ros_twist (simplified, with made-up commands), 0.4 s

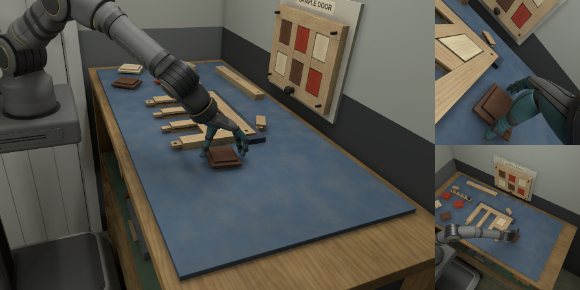R 474 -395 37, 1 0 -100, 99 -15 1, 81, tips 13 -8 104, 18 86 105, 4 87 105. Base. Camera 143 -1070 482, 37 79 -49, 92 -39 6

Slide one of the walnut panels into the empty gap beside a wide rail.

twist: {linear: {x: 0.000, y: -0.001, z: -0.012}, angular: {x: -0.01, y: -0.02, z: 0.00}}
gripper: {position: 0.068}
thumb: {thumb_x: -0.002, thumb_y: 0.015, thumb_z: -0.001}
index: {index_x: 0.000, index_y: -0.020, index_z: 0.000}
middle: {middle_x: 0.000, middle_y: -0.019, middle_z: -0.002}
cmd_vel: {linear: {x: 0.000, y: 0.000}, angular: {z: 0.000}}
